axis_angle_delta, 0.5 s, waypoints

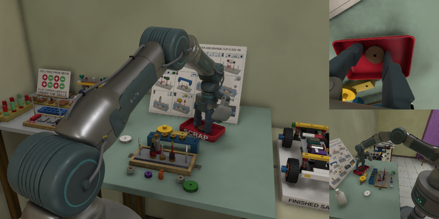R 638 -407 16, 2 0 -100, -87 -48 -2, 53. Base. Camera -412 -162 579, 91 -6 -40, -7 -100 0

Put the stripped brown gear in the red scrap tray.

position: -0.1 0.1 3.6; gripper: 5.0
base: 0.0 0.0 0.0
